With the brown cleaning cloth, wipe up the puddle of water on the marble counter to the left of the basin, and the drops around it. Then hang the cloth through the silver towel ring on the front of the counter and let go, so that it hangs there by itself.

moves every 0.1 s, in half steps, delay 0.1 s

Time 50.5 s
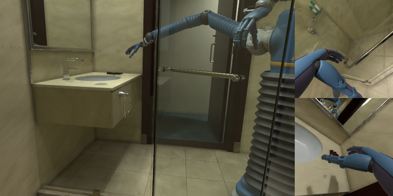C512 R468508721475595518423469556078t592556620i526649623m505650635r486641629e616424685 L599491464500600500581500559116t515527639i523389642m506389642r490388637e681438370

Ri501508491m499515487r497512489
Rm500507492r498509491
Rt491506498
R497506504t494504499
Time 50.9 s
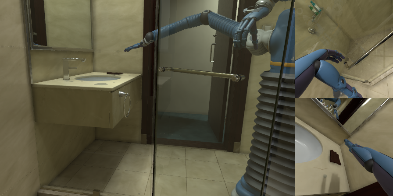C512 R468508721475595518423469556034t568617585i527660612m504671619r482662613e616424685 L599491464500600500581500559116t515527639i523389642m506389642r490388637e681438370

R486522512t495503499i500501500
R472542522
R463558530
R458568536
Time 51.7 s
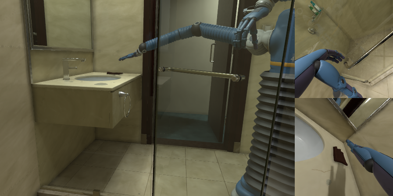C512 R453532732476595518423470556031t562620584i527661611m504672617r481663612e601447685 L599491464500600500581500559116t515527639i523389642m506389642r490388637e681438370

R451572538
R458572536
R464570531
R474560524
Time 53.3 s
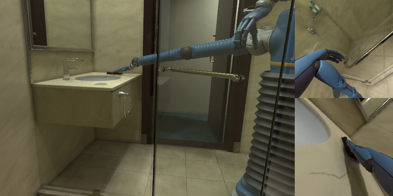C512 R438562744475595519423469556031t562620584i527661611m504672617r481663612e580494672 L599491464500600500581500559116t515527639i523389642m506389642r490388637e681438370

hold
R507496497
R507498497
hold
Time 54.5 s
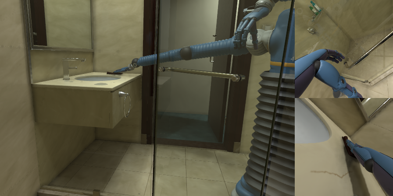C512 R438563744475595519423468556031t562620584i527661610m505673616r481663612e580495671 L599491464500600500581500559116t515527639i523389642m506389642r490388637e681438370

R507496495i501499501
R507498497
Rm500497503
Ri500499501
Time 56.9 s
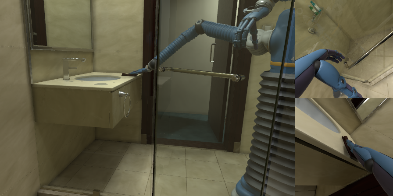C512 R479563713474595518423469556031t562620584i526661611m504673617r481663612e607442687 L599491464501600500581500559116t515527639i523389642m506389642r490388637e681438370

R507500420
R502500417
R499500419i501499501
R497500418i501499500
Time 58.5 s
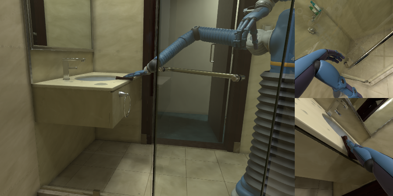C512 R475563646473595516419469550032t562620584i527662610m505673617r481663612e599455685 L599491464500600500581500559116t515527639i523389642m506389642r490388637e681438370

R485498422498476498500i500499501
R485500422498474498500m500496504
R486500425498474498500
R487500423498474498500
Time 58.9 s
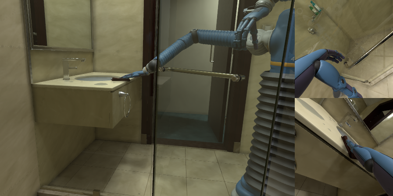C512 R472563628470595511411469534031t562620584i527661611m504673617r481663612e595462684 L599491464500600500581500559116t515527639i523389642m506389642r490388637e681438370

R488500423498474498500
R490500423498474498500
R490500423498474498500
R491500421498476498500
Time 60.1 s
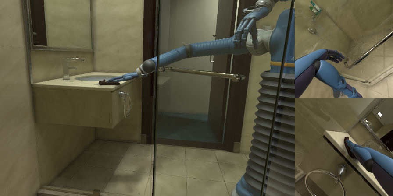C512 R460563582468595500405468503031t562620584i527661611m504672617r481663612e581491673 L599491464500600500581500559116t515527639i523389642m506389642r490388637e680438370

R444502483
R454502494
R473502502m501497504
Rm500497504
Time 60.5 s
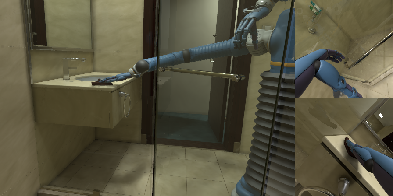C512 R449563579468595500405468502030t562620584i528660611m505672618r481663612e575502665 L599491464500600500581500559116t515527639i523389642m506389642r490388637e680438370

Ri499500500
Rm500498503
Rm500498503
R501504506
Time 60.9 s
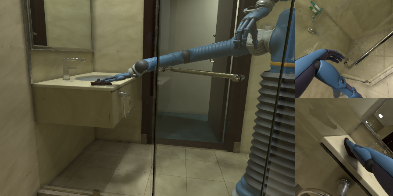C512 R449563579468595500405468502031t562620584i527660611m505672618r481663612e575502665 L599491464500600500581500559116t515527639i523389642m506389642r490388637e681438370

R500504522m500498503
R502502539501500494500m499498502
R509500554i500500501
R521500554501500494500i499500501m497497502
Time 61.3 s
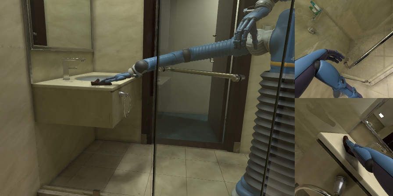C512 R449563584469595500405469501031t562620584i528661610m506672619r481663612e576500667 L599491464500600500581500559116t515527639i523389642m506389642r490388637e680438370

R540502529m497497503
R547502496
R529504462m497497502
R498504449m499497501
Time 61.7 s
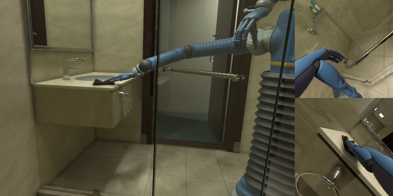C512 R456563587469595501405469501031t562620584i527662611m502671620r481663612e580492673 L599491464500600500581500559116t515527639i523389642m506389642r490388637e681438370

R466504462m502497500
R445504487m505501496
R438504510m505502495
R439504526m504503497
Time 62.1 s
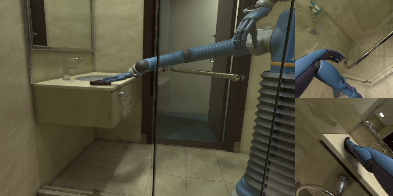C512 R448563581469595501405469502031t562620584i527662610m503672616r481663612e576501667 L599491464501600500581500559116t515527639i523389642m506389642r490388637e680438370

R445500539i500498501
R448502546m502501500
R445502548i499497503m501499502r500499501
R444504545i498497503m500497504
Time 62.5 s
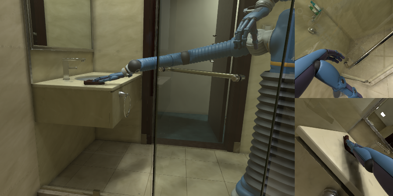C512 R436564588470595501405470501033t562620584i529662609m506674613r482664612e574504663 L599491464500600500581500559116t515527639i523389642m506389642r490388637e681438370

R442504541i498496504m499497505
R441506539
R439506537i497497504r499499501
R440506535m499497504
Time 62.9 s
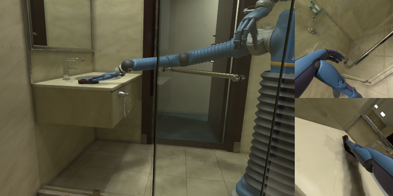C512 R424564596469595500405469500032t562620584i528661610m505674616r482663612e570508658 L599491464500600500581500559116t515527639i523389642m506389642r490388637e680438370

R437506526i497497505
R434506517m499497504
R434508505m499497504
R434508497i499496504m499496504
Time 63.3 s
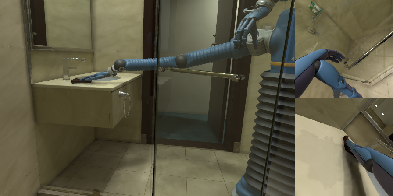C512 R408564601469595500405469501032t562620584i526662611m504673617r481663612e562513644 L599491464500600500581500559116t515527639i523389642m506389642r490388637e680438370

R434508497m500496504r500499500
R435508503i500496504
R437508516i501496504
R442508529
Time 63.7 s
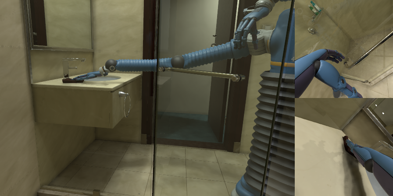C512 R393563602468595500405468501031t562620584i526661611m504672617r481662612e553514625 L599491464500600500581500559116t515527639i523389642m506389642r490388637e680438370

R459508542m501496504r500501500
R482508548
R518508539i498497503m499497504
R550506527
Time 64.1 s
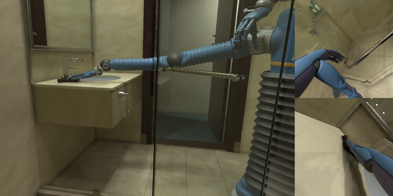C512 R387563608468595500405468500031t562620584i529660611m506672617r481663612e548510614 L599491464500600500581500559116t515527639i523389642m506389642r490388637e680438370

R567504509i497497504
R572504492m498495505
R576504484499504496500i498496505
R576504484499506496500m500495505
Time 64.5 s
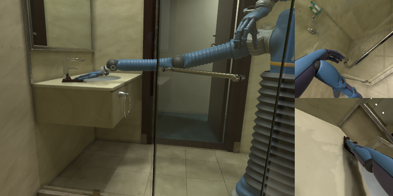C512 R399563609469595501405469501032t562620584i526661610m503673617r481663612e557514634 L599491465500600500581500559116t515527639i523389642m506389642r490388637e681438370

R573504486i500496505
R573504488499504494500
R573504490499506494500m501496504
R573504490m502496504
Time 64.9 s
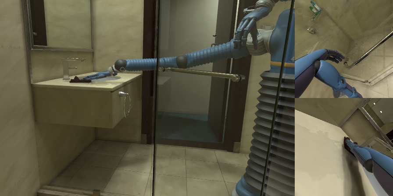C512 R416563605469595502405469506031t562620584i526661611m503672617r481663612e568512653 L599491464500600500581500559116t515527639i523389642m506389642r490388637e681438370

R574504492499504496500i501496504
R574504494499504496500
R574502496499504494500i500496504
R573502500499504494500i500496504m501497504
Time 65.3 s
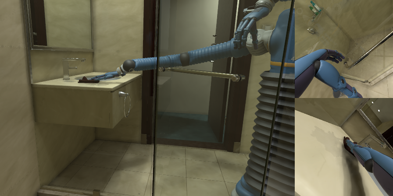C512 R429563603469595503405468508031t562620584i527661611m504672618r481663612e573507661 L599491464500600500581500559116t515527639i523389642m506389642r490388637e681438370

R575502502499504494500
R574502504501504496500
R574502506501504496500i499496504
R574502506499504496500m500497504
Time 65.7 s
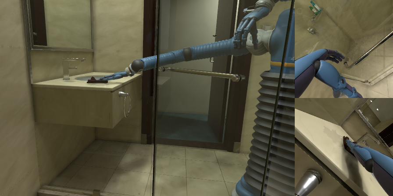C512 R443563603469595504406469510030t562620584i528660612m505672618r481663612e580497671 L599491464500600500581500559116t515527639i523389642m506389642r490388637e681438370

R574502506499504494500m499497504
R570502506499504494500i499497503
R564502507501504496500
R554502505501504496500m499496504
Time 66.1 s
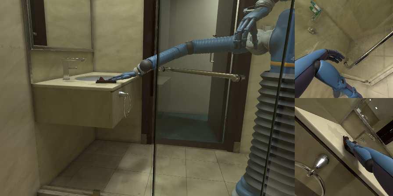C512 R458563604470595504406469513031t562620584i527660611m505672618r481663612e585484677 L599491464500600500581500559116t515527639i523389642m506389642r490388637e681438370

R544502505i499497503
R532502503499502496500i499498503m499497503
R518502503
hold
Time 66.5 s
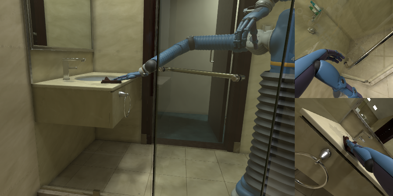C512 R465563605470595505406469514031t562620584i527661611m504672618r481663612e587475680 L599491464500600500581500559116t515527639i523389642m506389642r490388637e680438370

Ri499497503
hold
R500500502
R486502500i498497504m500496503
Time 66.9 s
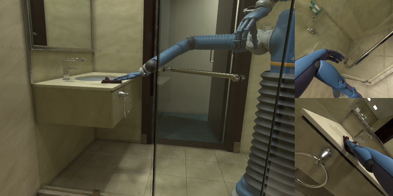C512 R466563605470595505406469514031t562620584i527661611m504673617r481663612e588474680 L599491464500600500581500559116t515527639i523389642m506389642r490388637e680438370

R468504499
R450504496i499498503
R440504494501498496500i500498502
R436506493i501498502
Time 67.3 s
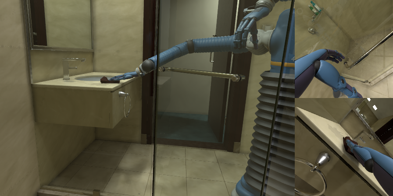C512 R458563604469595505406469514030t562620584i525660612m503671618r481663612e586481678 L599491464500600500581500559116t515527639i523389642m506389642r490388637e680438370

R436504495m501498503
R436504495
R434504495499498496500i501498502m502499503
R434504495
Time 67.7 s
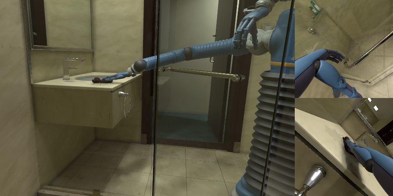C512 R444563602469595505406469513031t562620584i526661612m503672618r481663612e581496672 L599491464500600500581500559116t515527639i523389642m506389642r490388637e680438370

R436504497i501498502
R438506498501498496500i501498502
R437506500i501498502m501499501
R435506501
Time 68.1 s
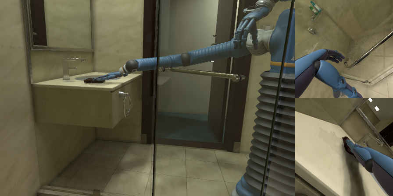C512 R428563602469595504406468512031t562620584i527661611m505673618r481663612e573510661 L599491464500600500581500559116t515527639i523389642m506389642r490388637e680438370

R435506501m501498501
R435506501499498496500m500497502
R437506502
R437506502
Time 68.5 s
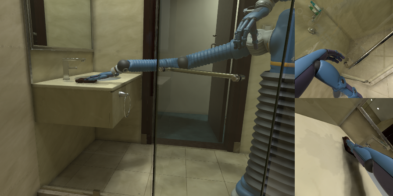C512 R416563602469595504406468511031t562620584i528661611m505672617r481663612e568515651 L599491464500600500581500559116t515527639i523389642m506389642r490388637e680438370

R437506502m500497503
R437506504501500494500
R437508504
R437508504i500497503
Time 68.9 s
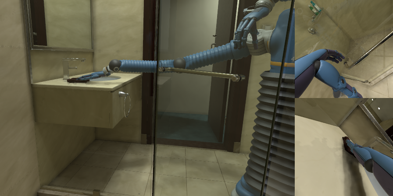C512 R402563602469595504406469511031t562620584i528661611m504672617r481663612e560518637 L599491464500600500581500559116t515527639i523389642m506389642r490388637e680438370

R438508508
R443508515i499497504m500498504
R458508521
R493508529m500497504
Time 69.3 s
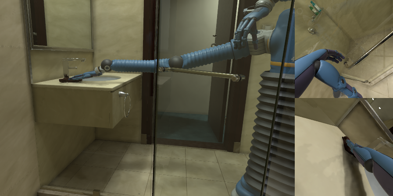C512 R388564604469595503406469511032t562620584i528661610m504673617r482663612e551515617 L599491464500600500581500559116t515527639i523389642m506389642r490388637e680438370

R527506531
R544508513
R541506485i497496504
R511506471i498496505m499496504
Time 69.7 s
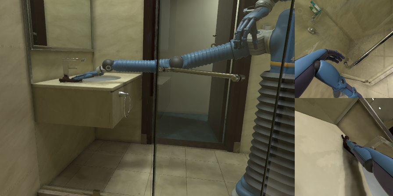C512 R392564607469595504406469510032t562620584i527662610m504673617r481663612e552516621 L599491465500600500581500559116t515527639i523389642m506389642r490388637e680438370

R479506478499500496500m500496505
R471508503i501496504
R485510528i502497504m502497504
R522508528499502494500i501497503
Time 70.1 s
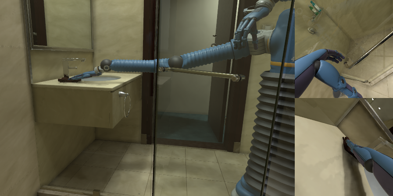C512 R388563606468595504406468510031t562620584i528661611m505672618r481663612e549514614 L599491464500600500581500559116t515527639i523389642m506389642r490388637e680438370

R555508513499504494500m500497503
R570506504499506494500i499498501
R572506496499506494500i498498502m499496503
R570506491499506494500
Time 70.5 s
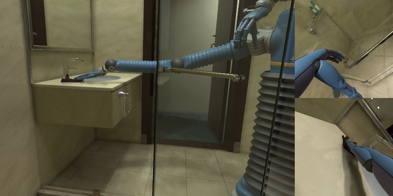C512 R398563607469595505406468512031t562620584i528661612m505672618r481663612e556518628 L599491465500600500581500559116t515527639i523389642m506389642r490388637e680438370

R570506491499506494500i499498501
R570506491499506494500i500499500
R570506491499508494500i500500498m500498503
R571506489499508494500i500502496
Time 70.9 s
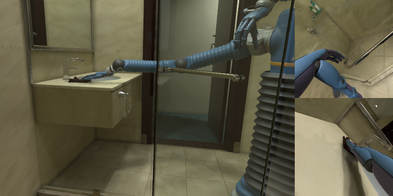C512 R411563604469595506407468516030t562620584i527660612m504671618r481663612e564519643 L599491464500600500581500559116t515527639i523389642m506389642r490388637e681438370

R571506489499508494500i501503494m500498502
R570504493499508496500i501503493m500498502
R570502495499508496500i501505491
R569502497499508496500i500505491m500497504
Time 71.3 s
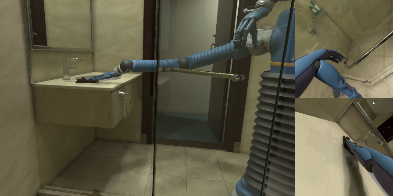C512 R425563602469595508408468522033t562620584i527664608m504673617r481663612e571517654 L599491464501600500581500559116t515527639i523389642m506389642r490388637e680438370

R569500499499508496500i500499502
R568500503499506496500i500498504m500496505
R568500507499504496500i500496506r500499501
R567500511501504496500i500496505m499495506
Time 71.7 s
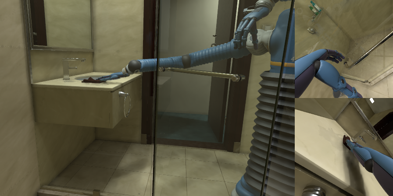C512 R439564602470595509409469526034t562620584i528664606m505674616r482663611e576511663 L599491464500600500581500559116t515527639i523389642m506389642r490388637e681438370

R567500513501506496500
R567500513i499497505m499494507r500499501
R567500511498504498500i499497504
R563500511498506498500i499497505m498494507r500499501
